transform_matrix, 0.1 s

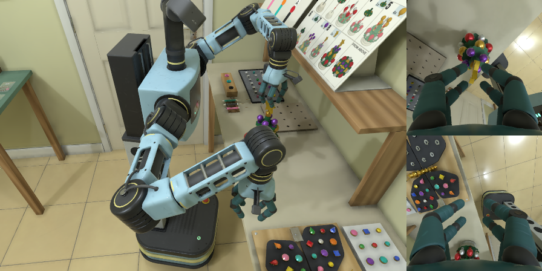R 337 -422 1005, 0 0 -100, -100 2 0, 32, tips 19 -24 131, 19 24 131, -19 23 131, -19 -24 131. L 391 7 1065, 0 0 -100, -61 -79 0, 22, tips 19 19 131, 19 -19 131, -19 -19 131, -19 19 131. Base. Camera 278 -834 1601, -12 75 -65, 99 16 0
right matrix: -0.015 -1.000 -0.004 0.337 -1.000 0.015 -0.003 -0.422 0.003 0.003 -1.000 1.005; gripper: 0.032; thumb: 0.019 -0.024 0.131; index: 0.019 0.024 0.131; middle: -0.019 0.023 0.131; ring: -0.019 -0.024 0.131
left matrix: 0.793 -0.610 -0.001 0.391 -0.610 -0.793 0.004 0.007 -0.003 -0.003 -1.000 1.065; gripper: 0.022; thumb: 0.019 0.019 0.131; index: 0.019 -0.019 0.131; middle: -0.019 -0.019 0.131; ring: -0.019 0.019 0.131
base: 0.000 0.000 0.000

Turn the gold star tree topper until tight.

right matrix: -0.015 -1.000 -0.004 0.337 -1.000 0.015 -0.003 -0.422 0.004 0.004 -1.000 1.004; gripper: 0.031; thumb: 0.018 -0.023 0.131; ring: -0.019 -0.023 0.131
left matrix: 0.999 0.033 -0.001 0.391 0.033 -0.999 0.000 0.008 -0.001 0.000 -1.000 1.065
